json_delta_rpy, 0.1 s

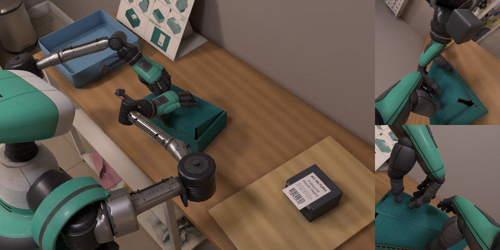R 574 -11 111, 42 -7 -91, 89 -16 42, 95, tips 14 -9 124, 21 101 125, 4 101 126, -12 102 122, -28 101 104. L 574 83 131, 18 -12 -98, -7 99 -14, 11, tips 14 -34 125, 21 -60 125, 4 -60 125, -13 -61 122, -27 -63 110. Base. Camera -47 -751 1157, 43 49 -76, 69 -72 -6

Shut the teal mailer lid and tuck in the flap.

{"right": {"grip": 0.82, "thumb": {"thumb_x": 1.2, "thumb_y": 1.2, "thumb_z": 0.3}}, "left": {"grip": 0.14}}
